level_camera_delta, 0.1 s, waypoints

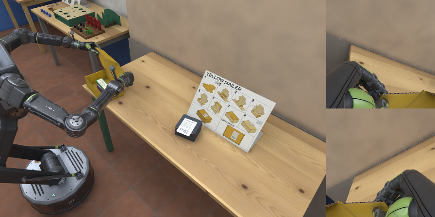R -243 811 1162, -37 38 85, 92 1 40, 0, tips 16 42 122, 21 56 124, 4 57 125, -12 59 122, -27 55 109. L -463 812 1435, 73 38 -57, -61 0 -79, 0, tips 15 -43 123, 21 -56 125, 4 -58 124, -13 -56 121, -28 -55 109. Base. Camera 1808, 0 69 72, 100 0 0

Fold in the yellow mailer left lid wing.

R499501500500503500500t501510496i500495498m501497498r500498500l500501500 L500500494499500500500t501487495i499510496m500502499r500501499l500500500 B500500500
